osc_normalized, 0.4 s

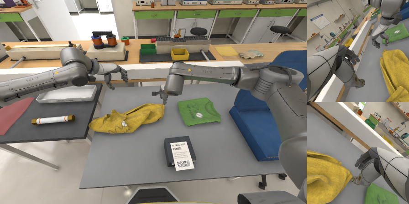R 626 -90 75, 0 0 -100, 100 5 0, 34, tips 14 26 134, 24 76 135, 7 76 135, -11 76 131. L 638 152 203, 11 -13 -99, -64 75 -17, 61, tips 12 -12 134, 25 -90 135, 6 -89 135, -11 -90 131. Base. Head -3 49. Camera 134 -3 624, 66 -3 -75, -5 -100 0

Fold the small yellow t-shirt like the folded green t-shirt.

[-0.017, 0.061, -0.151, 0.001, 0.003, -0.054, 0.34, 0.000, 0.000, 0.000, 0.000, 0.000, 0.000, 0.000, 0.000, 0.000, 0.000, 0.000, 0.000, 0.000, 0.000, 0.000, 0.000, 0.000, 0.000, -0.18, 0.000, 0.000, 0.000, 0.000, 0.000, 0.000, 0.000, 0.000, 0.000, 0.000, 0.000, 0.000, 0.000, 0.000, 0.000, 0.000, 0.000]
